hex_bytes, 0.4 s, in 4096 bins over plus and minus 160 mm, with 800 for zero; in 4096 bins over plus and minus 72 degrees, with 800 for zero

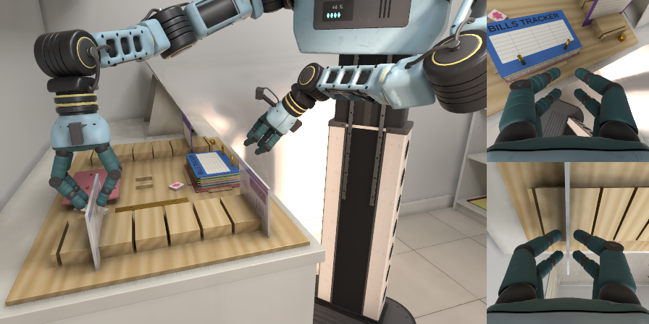R -250 238 498, 4 99 -14, 95 0 30, 16, tips 19 -16 131, 19 16 131, -19 15 131, -19 -15 131. L 26 254 839, -62 71 32, 20 -25 95, 19, tips 19 18 131, 19 -18 131, -19 -18 131, -19 18 131. Base. Camera 1140, -1 34 94, 100 2 0

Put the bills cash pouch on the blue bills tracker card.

800800800800800800FF880088080180079780180079180080086B801800800800800800800D26800800800800800800800800800800800800800800800
